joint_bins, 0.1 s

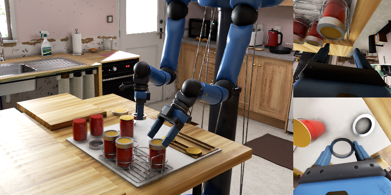R joints -23 14 101 0 -109 -122, 493 -38 86, 9 4 -100, -56 -82 -8, 69. L joints 15 23 88 14 -71 -20, 702 325 152, 68 -6 -73, 10 100 0, 77. Torso joints 835. Base. Camera 1488 1167 669, -62 -72 -30, -76 65 1

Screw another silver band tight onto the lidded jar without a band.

128 135 129 128 123 102 172 128 128 128 128 128 128 209 128 128 128 128
